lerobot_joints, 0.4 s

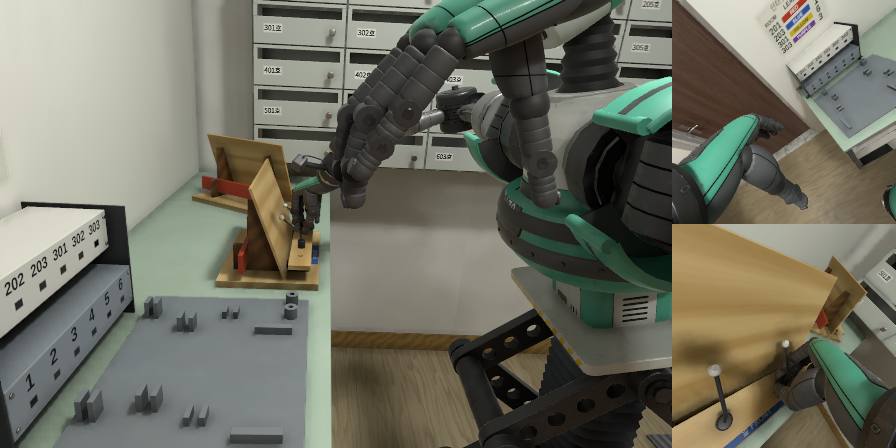R joints 121 87 -125 129 41 -80 105, 458 -385 63, 9 2 -100, 61 -79 4, 6, tips 15 34 124, 21 55 125, 3 55 125, -13 50 122, -27 52 109. L joints 104 108 -41 135 108 -94 32, 313 346 355, 0 0 -100, -100 -1 0, 96, tips 15 12 123, 21 -106 124, 4 -106 125, -13 -107 122, -28 -104 102. Torso joints 179. Base. Camera 382 631 423, 0 -95 -32, -100 -2 5
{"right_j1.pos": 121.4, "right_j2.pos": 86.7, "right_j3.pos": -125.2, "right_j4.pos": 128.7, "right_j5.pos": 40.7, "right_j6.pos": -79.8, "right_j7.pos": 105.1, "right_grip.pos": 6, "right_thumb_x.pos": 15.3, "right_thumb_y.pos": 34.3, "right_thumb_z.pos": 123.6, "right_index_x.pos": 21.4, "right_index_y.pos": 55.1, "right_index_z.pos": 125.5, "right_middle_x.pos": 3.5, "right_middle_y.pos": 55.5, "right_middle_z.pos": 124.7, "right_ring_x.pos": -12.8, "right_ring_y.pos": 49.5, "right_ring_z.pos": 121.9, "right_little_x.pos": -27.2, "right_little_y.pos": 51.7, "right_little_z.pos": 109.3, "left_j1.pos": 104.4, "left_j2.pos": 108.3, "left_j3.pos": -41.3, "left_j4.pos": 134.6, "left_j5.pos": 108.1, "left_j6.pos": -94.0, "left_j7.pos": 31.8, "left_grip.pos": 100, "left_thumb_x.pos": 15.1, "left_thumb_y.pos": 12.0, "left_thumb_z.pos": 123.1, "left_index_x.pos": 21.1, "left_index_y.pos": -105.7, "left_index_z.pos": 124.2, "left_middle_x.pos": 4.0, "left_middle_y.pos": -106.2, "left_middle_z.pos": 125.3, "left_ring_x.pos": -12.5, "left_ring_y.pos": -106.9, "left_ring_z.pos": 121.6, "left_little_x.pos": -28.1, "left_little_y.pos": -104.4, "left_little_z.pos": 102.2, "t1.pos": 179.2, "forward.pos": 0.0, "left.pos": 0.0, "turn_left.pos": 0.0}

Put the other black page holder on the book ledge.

{"right_j1.pos": 121.2, "right_j2.pos": 87.5, "right_j3.pos": -124.9, "right_j4.pos": 129.6, "right_j5.pos": 40.0, "right_j6.pos": -79.8, "right_j7.pos": 105.4, "right_grip.pos": 5, "right_thumb_x.pos": 15.4, "right_thumb_y.pos": 33.9, "right_thumb_z.pos": 124.1, "right_index_x.pos": 21.3, "right_index_y.pos": 55.5, "right_index_z.pos": 125.5, "right_middle_x.pos": 3.4, "right_middle_y.pos": 55.6, "right_middle_z.pos": 124.7, "right_ring_x.pos": -12.7, "right_ring_y.pos": 49.5, "right_ring_z.pos": 121.9, "right_little_x.pos": -27.9, "right_little_y.pos": 52.5, "right_little_z.pos": 109.3, "left_j1.pos": 104.4, "left_j2.pos": 108.0, "left_j3.pos": -41.0, "left_j4.pos": 134.4, "left_j5.pos": 108.2, "left_j6.pos": -94.3, "left_j7.pos": 31.9, "left_grip.pos": 100, "left_thumb_x.pos": 15.1, "left_thumb_y.pos": 12.0, "left_thumb_z.pos": 123.1, "left_index_x.pos": 21.1, "left_index_y.pos": -105.7, "left_index_z.pos": 124.2, "left_middle_x.pos": 4.0, "left_middle_y.pos": -106.2, "left_middle_z.pos": 125.3, "left_ring_x.pos": -12.5, "left_ring_y.pos": -106.9, "left_ring_z.pos": 121.6, "left_little_x.pos": -28.1, "left_little_y.pos": -104.4, "left_little_z.pos": 102.2, "t1.pos": 178.5, "forward.pos": 0.1, "left.pos": 0.0, "turn_left.pos": 0.0}
